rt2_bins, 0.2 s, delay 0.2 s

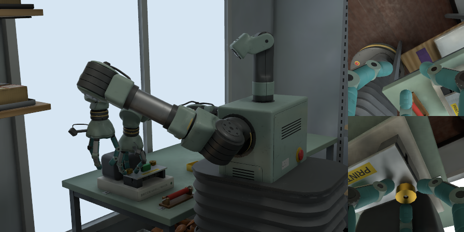R 572 9 104, 20 -9 -98, 87 47 13, 34, tips 0 -26 147, 21 12 147, -21 12 147. L 506 214 196, 0 0 -100, 99 -10 0, 42, tips 0 29 147, 25 -14 147, -25 -14 147. Base. Camera -576 1279 658, 58 -79 -20, -81 -59 -3

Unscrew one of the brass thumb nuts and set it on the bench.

0 128 128 128 128 128 128 215 128 130 128 127 127 128 129 127 128 128 128 128 128 128 128 180 128 128 128 128 128 128 128 128 128 128 128 128
